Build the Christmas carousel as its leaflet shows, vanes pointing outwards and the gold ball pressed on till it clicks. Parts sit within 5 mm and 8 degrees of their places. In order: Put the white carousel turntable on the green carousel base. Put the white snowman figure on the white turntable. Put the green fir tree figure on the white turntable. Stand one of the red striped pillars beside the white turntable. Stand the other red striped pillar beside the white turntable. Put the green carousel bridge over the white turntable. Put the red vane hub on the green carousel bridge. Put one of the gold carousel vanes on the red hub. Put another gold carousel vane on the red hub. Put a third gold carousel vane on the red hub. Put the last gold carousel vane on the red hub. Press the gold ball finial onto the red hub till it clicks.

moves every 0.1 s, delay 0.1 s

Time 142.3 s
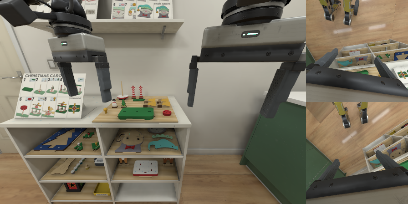C520 R535520295500600500407500538110e582479242 L461520312500600500407500538110e406484269 E523521

hold
R500498500 L500499500
R500494500e500495500 L500495500e500495500
R500489500e500488500 L500489500e500488500
R500484500e500482500 L500483500e500482500
R500480500e500480500 L500479500e500480500
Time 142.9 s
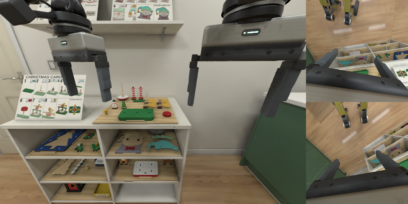C520 R535520295500600500407500538110e582480242 L461520312500600500407500538110e406485269 E523521

R500475500e499479500 L500475500e501478500
R500474500e499479500 L500474500e502478500
R500477500e499479500 L500477500e501479500
R500480500e500479500 L500480500e500480500
R500480500e500479500 L500480500e500479500
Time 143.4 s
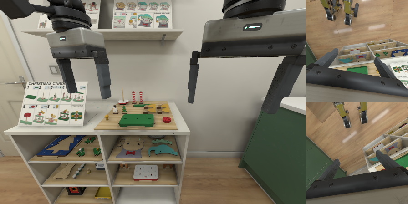C520 R535518295500600500407500538110e582480242 L461518312500600500407500538110e406484269 E523521

R500480500e501479500 L500480500e499479500
R500478500e500479500 L500478500e500478500
R500479500e500479500 L500479500e500479500
R500479500e500479500 L500479500e500479500
R500479500e500479500 L500479500e500479500
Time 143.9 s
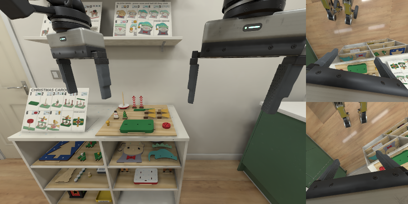C520 R535518295500600500407500538110e582480242 L461518312500600500407500538110e406484269 E523521

R500480500e500479500 L500480500e500479500
R500480500e500479500 L500481500e500480500
R500480500e500480500 L500480500e500480500
R500480500e500480500 L500480500e500480500
R500480500e500480500 L500480500e500480500
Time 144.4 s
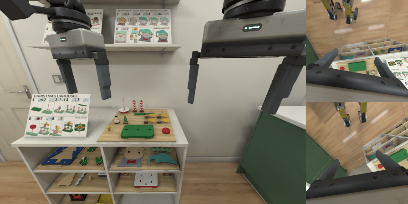C520 R535518295500600500407500538110e582480242 L461518312500600500407500538110e406484269 E523521

R500480500e500480500 L500480500e500480500
R500480500e500480500 L500480500e500480500
R500481500e500480500 L500481500e500480500
R500483500e501480500 L500483500e499481500
R500488500e502482500 L500488500e498483501
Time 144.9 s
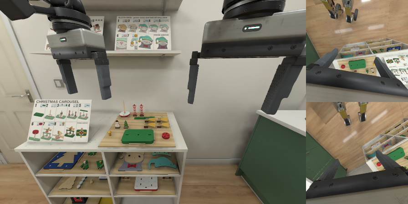C520 R535519295500600500407500538110e582480242 L461518312500600500407500538110e406484269 E523521

R500493500e502489500 L500493500e498490501
R500498500
hold
hold
hold
hold
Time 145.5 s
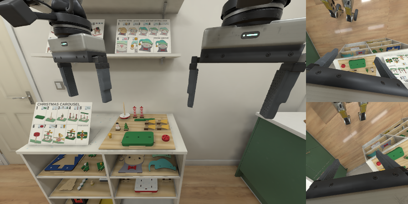C520 R535520295500600500407500538110e582479242 L461520312500600500407500538110e406484269 E523521

hold
L499500501500499499500
L498500502500496497500
L497501503501493495500
L496501504501491493500e490507494
L494501505501489491500e488509493
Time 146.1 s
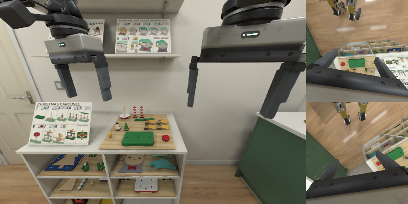C520 R535520295500600500407500538110e582479242 L460520313505600501405505531110e404485269 E523521

L494501506500487489500e485512493
L493502508500484487500e483516493
L494502509499482485500e482519493
L495502510498481483500e480522494
L496503511497480481500e480525495
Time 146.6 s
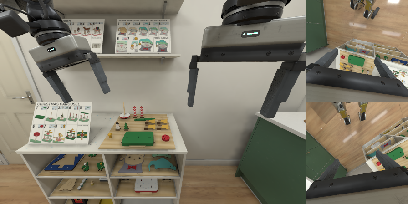C520 R535520295500600500407500538110e582479242 L457521316525597505403525507110e396492265 E523521

L497504512495480479500e480528496
L500504513493480477500
L503504515491480476500
L507504515488481476500
L512503515486482475500e488536509
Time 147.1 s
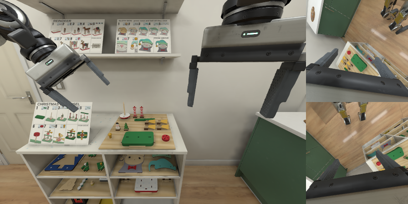C520 R535520295500600500407500538110e582479242 L457523324562578511429561465110e385509264 E523521

L518501515483484474500e490540514
L523500514481486474500e495538519
L528498513479489475500e499536522
L532497510478492478500e504531527
L533499507478496483500e506526528
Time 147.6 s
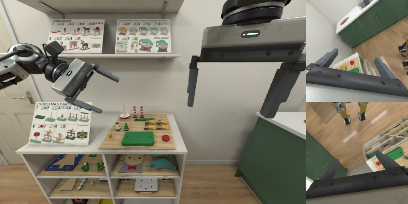C520 R535520295500600500407500538110e582479242 L468523331589545509474565429110e381528272 E523521

L529504503480499491500e510520527
L522510498483503499500e511516526
Re500500500 L515516496487505506500e512509524
L512520495490506511500e513504524
Re500500500 L511521494491506516500e515498524
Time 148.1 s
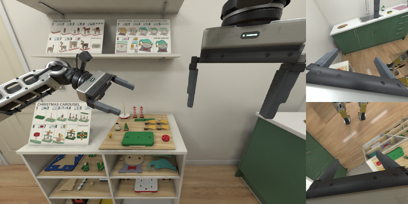C520 R535520295500600500407500538110e582479242 L481528331591540495477542412110e386539286 E523521

Re500501500 L510521495492506518500e516493523
L507518496494504518500e516490520
L504517497496503519500e516489519
L502515498497501520500e515486516
L499513500498500521500e515481514
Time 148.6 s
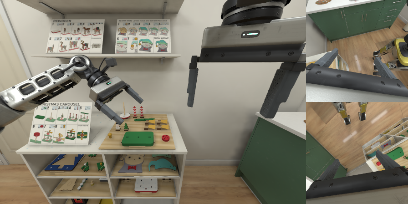C520 R535520295500600500407500538110e582479242 L485538329572566481459519411110e394536298 E523521

L496510502499498521500e515479512
L494507504500497521500e514477509
L491505504502496521500e512478506
L488502505503494520500e511476503
L487500506503493519500e511477502
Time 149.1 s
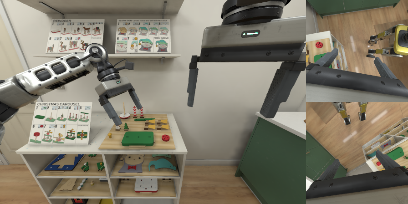C520 R535520295500600500407500538110e582479242 L482542331543589484460502408110e402524304 E523521

L486498507503493518500e510478500
L486496507504493516500e509480499
L485494506504492514500e507481497
L486493505504492513500e506483497
L487493504504493511500e505486497
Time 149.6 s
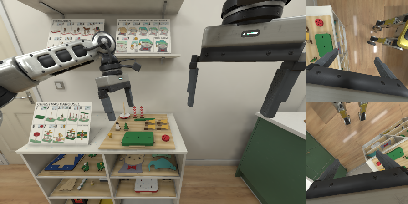C520 R535520295500600500407500538110e582479242 L474540334516599493474498404110e407513304 E523521

L489493504503494510500e504487496
L490494503503495508500e504489496
L492495502502496506500e502492497
L494497501502497504500e501495498
L497498501
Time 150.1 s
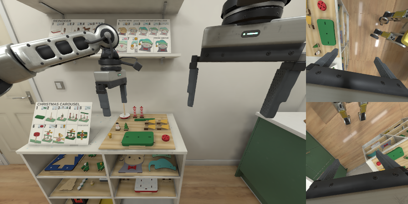C520 R535520295500600500407500538110e582479242 L468537335501600499484499401110e409507302 E523521

hold
hold
B500500501
B500500507
B500500519
B500500532
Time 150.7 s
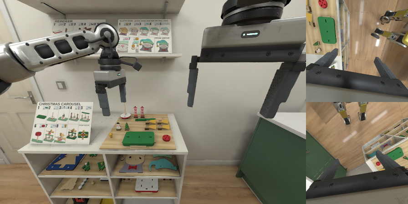C520 R535520295500600500407500538110e582479241 L468537336500600500484500401110e409506302 E523521

L499500500 B500500543
R499500500 L499500500 B500500554
L499500500 B500500563
B500500570
R499500501 B500500574
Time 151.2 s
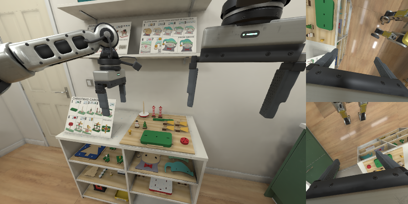C520 R535520295500600500407500538110e583479240 L468537336500600500484500401110e411506304 E523521

B500500577
B500500578
L499500499 B500500576
B500500572
L500500500 B500500566
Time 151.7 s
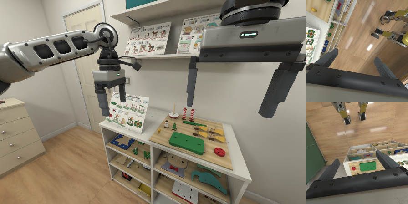C520 R535520295500600500407500538110e583479240 L467537335501600500484500401110e411506304 E523521

B500500559
B500500549
L501500500 B500500538
R501500499 B500500526
B500500513
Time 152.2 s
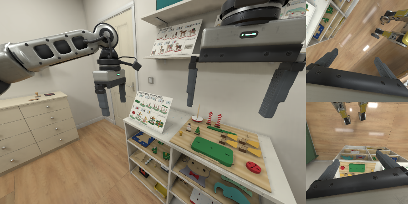C520 R535520295500600500407500538110e583479241 L468537336501600500484500401110e409506302 E523521

L502500500 B503500504
B511500499
R501500501 L501500501 B522500499
B533500499
B542500500
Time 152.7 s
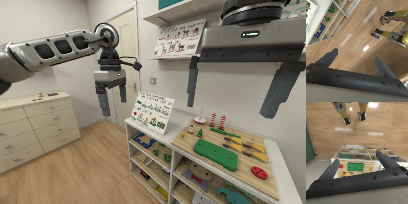C520 R535520295500600500407500538110e582479241 L468537336501600500484500401110e408506300 E523520

B550500499
B557500499
B563500499
B566500499
B568500499
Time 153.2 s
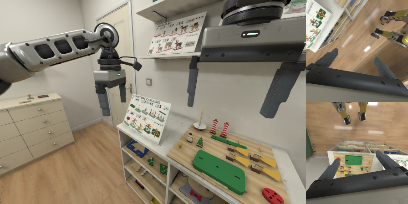C520 R535520295500600500407500538110e581479239 L468537336500600500484500401110e407506298 E523520

B568500499
B565500499
B561500498
B556500498
B549500499
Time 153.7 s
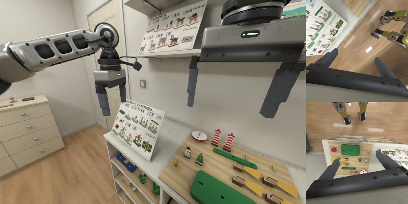C520 R535520295500600500407500538110e581479239 L468537336500600500484500401110e408506299 E523521

B540500500
B530500500
B520500499
B509500499
B502500496
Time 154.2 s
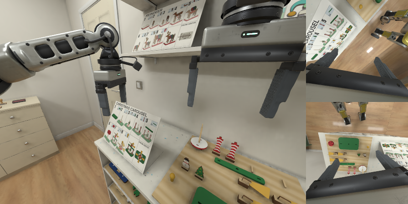C520 R535520295500600500407500538110e582479241 L468537336500600500484500401110e408506301 E523521

B499500489
B500500480
B500500470
L502500501 B501500461
R501500499 B501500453
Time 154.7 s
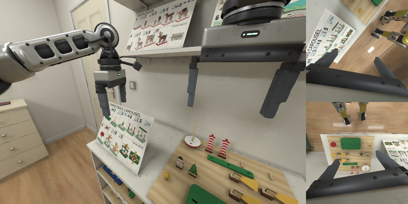C520 R535520295500600500407500538110e582479243 L468537336500600500484500401110e408506300 E523521

L501500500 B501500445
B501500438
B501500432
B501500428
B500500424
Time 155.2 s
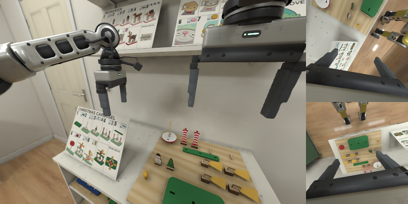C520 R535520295500600500407500538110e582479244 L468537336500600500484500401110e407506299 E523521

L501500500 B500500420
B501500418
B501500417
B501500418
B501499419
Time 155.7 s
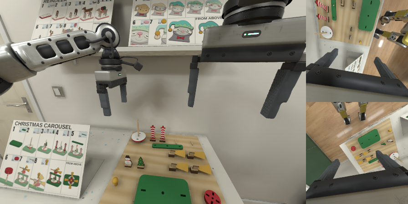C520 R535520295500600500407500538110e582479244 L469537336500600500484500401110e407506299 E523521

B501499422
R501500500 B500500426
B500500430
B500500435
B501500442
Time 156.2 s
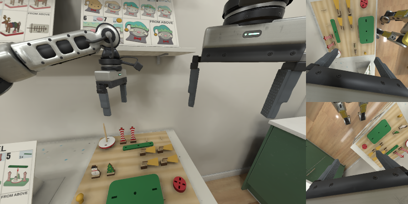C520 R536520295500600500407500538110e582479244 L469537336500600500484500401110e407506300 E523521

L499500500 B501500450
R499500500 B500500458
B500500466
B500500475
R499500501 B500500484
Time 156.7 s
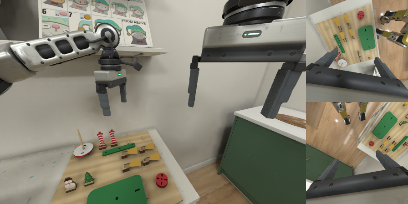C520 R536520295500600500407500538110e583479243 L468537336500600500484500401110e408506301 E523521

L499500500
hold
hold
hold
R500500500
hold
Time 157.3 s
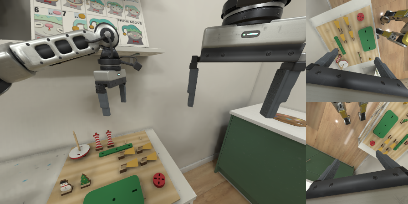C520 R535520295500600500407500538110e583479242 L468537336500600500484500401110e409506302 E523521

hold
E509508
E532529
E561557
E582576
E582576
E560554
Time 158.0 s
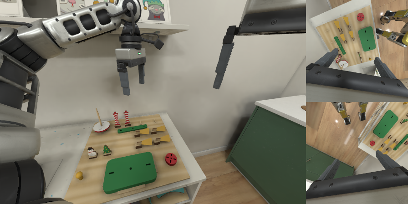C531 R548516288500600500417500555110e584475227 L490533341500600500465500406110e426502320 E534531

hold
hold
hold
hold
hold
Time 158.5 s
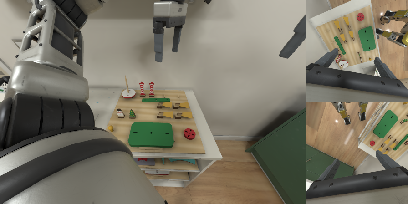C541 R559512278500600500430500572110e582471211 L514529343500600500446500416110e446498335 E546542

hold
L492509504502498500460
L484520509504496500460
L476528514506494500460
L472532516507493500469
L470535518507492500500
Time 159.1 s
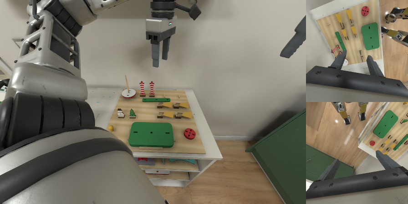C541 R560512278500600500430500572110e582471211 L507538347500600507452506413047e440503336 E546542

L469536520507491499500
L467537522507491499500
L466536524506491499500
L466534527504491499500
L466531530503491499500
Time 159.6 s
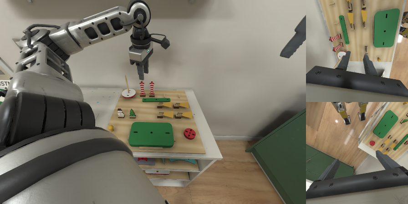C541 R560512278500600500430500572110e582471211 L489557359500598518467517407040e424521332 E546542

L466527535501491498500
L468522539498491498500
L469517542496492499500
L470514544494492499500
L471511545494492499500
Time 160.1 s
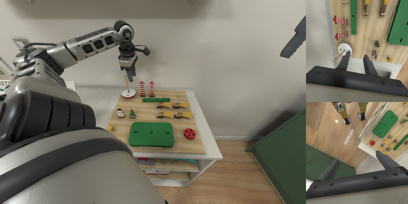C541 R560512278500600500430500572110e582471211 L472570379500599515482515403040e416531327 E546542

L473509545493492499500
L475508543493493499500
L478507540494494500500
L483506532496496500500e527483516
L489504523497497500500e524488513
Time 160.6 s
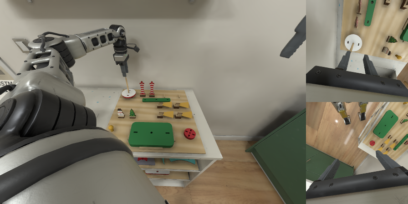C541 R560512278500600500430500572110e582471211 L457575401500600502496502400040e425525334 E546542

L495500513
hold
hold
hold
L501512501
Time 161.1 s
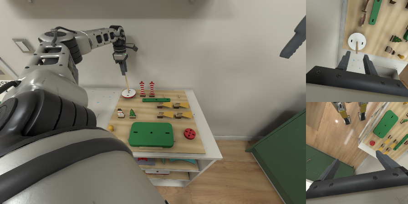C541 R560512278500600500430500572110e582471211 L455576405500600500497500400040e431522337 E546542

L501523501
L500529500499499500500
L500529500
L500527500
L501524500
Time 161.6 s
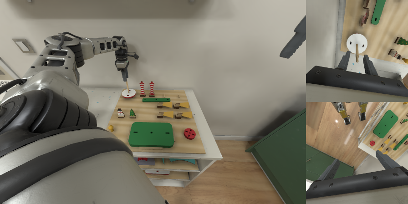C541 R560512278500600500430500572110e582471211 L455589405500600499498499400040e432525338 E546542

L500516500
L500508500
hold
hold
L500500500500500500460
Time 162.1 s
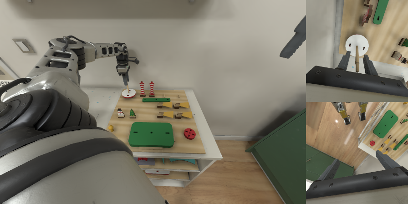C541 R560512278500600500430500572110e582471211 L455595405500600500498500400040e433527338 E546542

hold
hold
hold
L500497500
L500486500
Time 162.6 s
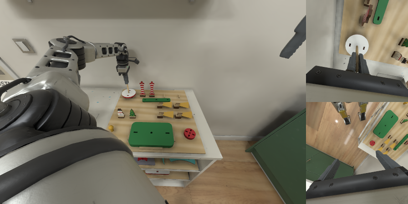C541 R560512278500600500430500572110e582471211 L455595405500600500498500400009e433527338 E546542

L502474497
L509472483
L516477468
L521483458500501501500
L524487453
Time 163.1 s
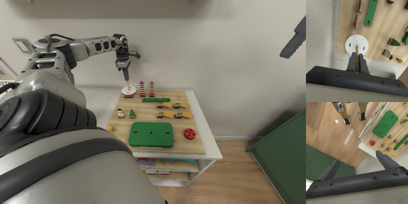C541 R560512278500600500430500572110e582471211 L460583396500600500498500400009e426526335 E546542

L526490450
L526492449499500501500
L526494449
L527496449
L527499449
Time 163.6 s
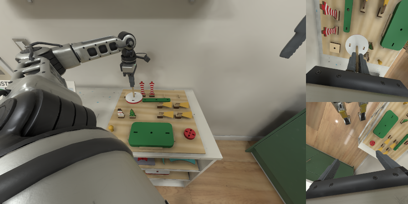C541 R560512278500600500430500572110e582471211 L474578370498600501497501400009e417531328 E546542

L527500449499500500500
L527503449
L527505448
L527508448499500499500
L527510450499500498500
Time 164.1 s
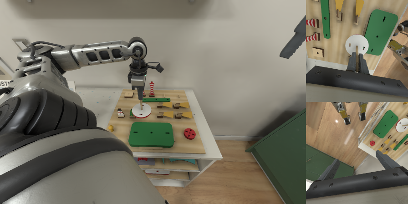C541 R559512278500600500430500572110e582471211 L488579343498600501497501400009e418530329 E546542

L525512452e520487513
L523513456498499499500e522484514
L516512469e519489511
L508511483499500499500
L503507493
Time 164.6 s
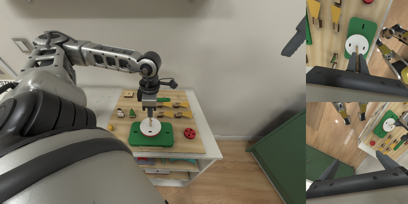C541 R560512278500600500430500572110e581471211 L499585323499600500498500400009e428524336 E546542

hold
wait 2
L501501499
L501503499
L501504499
L500504500
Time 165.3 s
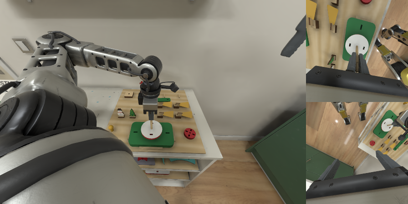C541 R559512278500600500430500572110e582471211 L500587322500600500498500400009e429524336 E546542

L500505500
L500505500
L500505500
L500505500
L500506500
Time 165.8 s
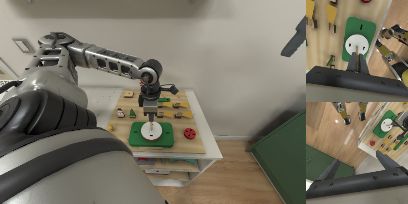C541 R560512278500600500430500572110e582471211 L500589322500600500498500400009e430524337 E546542

L500506500
L500505500
L501505500
hold
hold
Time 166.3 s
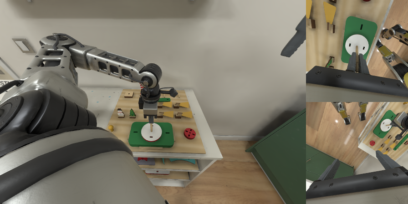C541 R560512278500600500430500572110e582471211 L500592322500600500498500400009e430525337 E546542

L500501500
hold
L500500500
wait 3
L500500500500500500525
hold
hold
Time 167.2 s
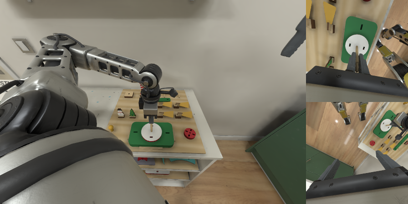C541 R560512278500600500430500572110e582471211 L500592322500600500498500400023e430525337 E546542

hold
hold
L500494500
L499488500
L483492504500500505500
L464503509499501510496
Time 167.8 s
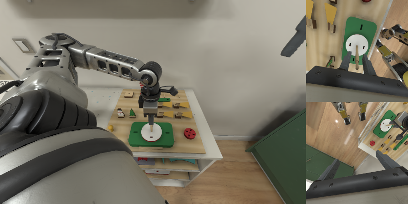C541 R560512278500600500430500572110e581471211 L500590322500600500498500400034e430525337 E546542

L454511519499501514500
L453515529500500517500
L455516536501500519500
L458516540501500519500
L460516540502500519500
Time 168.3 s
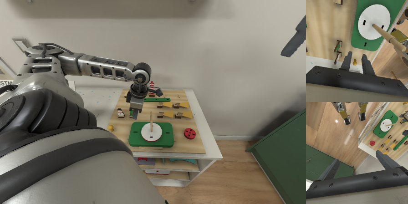C541 R559512278500600500430500572110e582471211 L478595333475597499497498400030e420530331 E546542

L463516538502500518500
L470513533502500515500
L476511526501500511500
L486507515501500507500
L495503506
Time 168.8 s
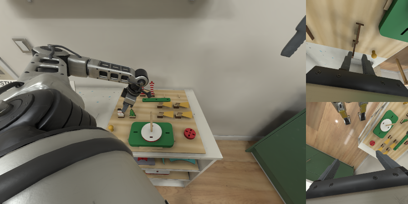C541 R560512278500600500430500572110e582471211 L460602351449586500498499400030e422531332 E546542

hold
hold
L496507501
L491514501500501499500
L488518501
